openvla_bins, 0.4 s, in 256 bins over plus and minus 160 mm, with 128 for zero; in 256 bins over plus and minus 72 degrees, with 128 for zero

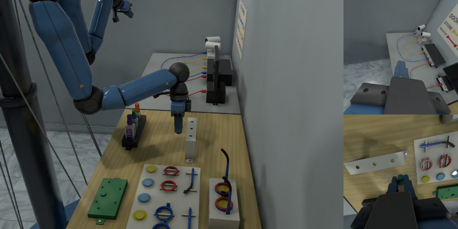R 26 50 1186, 1 87 49, -11 48 -87, 19. L -220 -533 1643, 36 14 92, 90 22 -39, 0. Base. Camera 766, 0 -87 -49

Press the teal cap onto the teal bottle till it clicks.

72 98 170 128 128 128 30 128 128 128 128 128 128 0 128 128 128
